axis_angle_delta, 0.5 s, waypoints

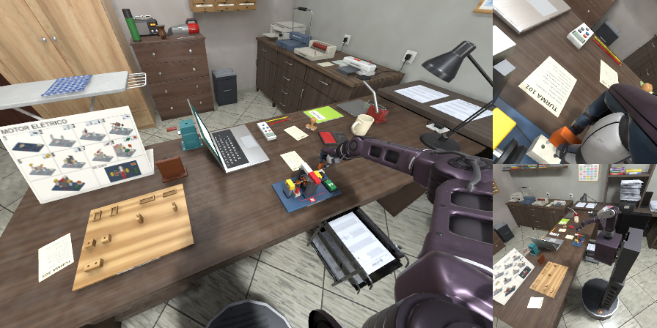R 556 -444 76, 0 0 -100, 99 12 0, 1, tips 15 29 105, 14 49 105, 5 38 53, -9 36 47, -18 35 43. Base. Head -13 46. Camera 130 -21 608, 68 -15 -72, -22 -98 0

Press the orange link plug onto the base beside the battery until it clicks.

position: 0.0 -0.1 -0.6; rotation: 0.03 0.02 1.00 3.2; gripper: 0.0; thumb: 0.0 1.2 -0.4; index: 0.1 -1.1 -0.4; middle: 0.0 -0.1 0.1; ring: 0.0 -0.1 0.0; little: 0.0 0.0 0.0
